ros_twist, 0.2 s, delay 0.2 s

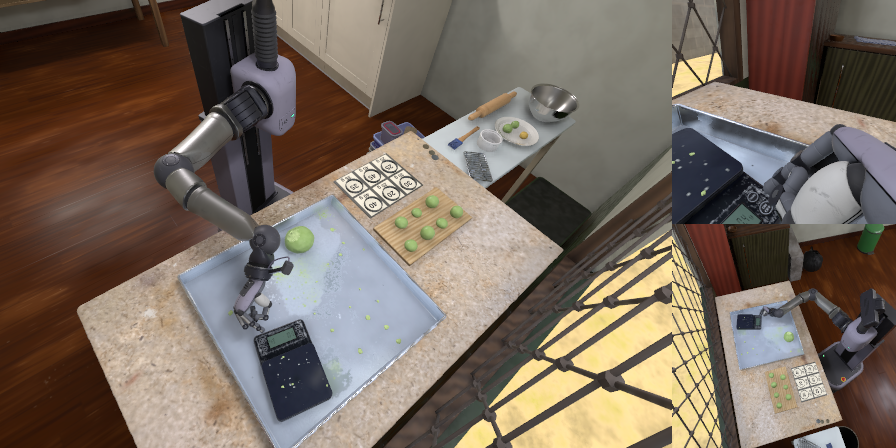R 486 -595 75, 65 -24 -72, -35 -94 0, 0, tips 18 37 68, 15 39 104, 6 37 62, -8 34 56. Base. Camera 701 -772 863, -24 54 -81, 85 52 10

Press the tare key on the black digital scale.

twist: {linear: {x: 0.009, y: -0.009, z: -0.056}, angular: {x: 0.00, y: 0.00, z: 0.00}}
gripper: {position: 0.000}
thumb: {thumb_x: 0.000, thumb_y: 0.000, thumb_z: 0.000}
index: {index_x: 0.000, index_y: 0.000, index_z: 0.000}
middle: {middle_x: 0.000, middle_y: 0.000, middle_z: 0.000}
ring: {ring_x: 0.000, ring_y: 0.000, ring_z: 0.000}
cmd_vel: {linear: {x: 0.000, y: 0.000}, angular: {z: 0.00}}
